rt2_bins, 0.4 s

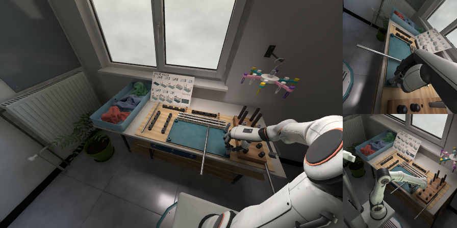R 485 -62 106, 3 2 -100, 38 92 3, 9, tips 22 51 176, 34 80 177, 9 81 177, -15 61 79, -31 60 72. Base. Camera 18 180 731, 70 22 -68, 29 -96 0

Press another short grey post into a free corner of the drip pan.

0 129 128 142 128 128 128 255 128 128 128 128 128 128 128 128 128 128 128 128 128 128 128 128 128 128
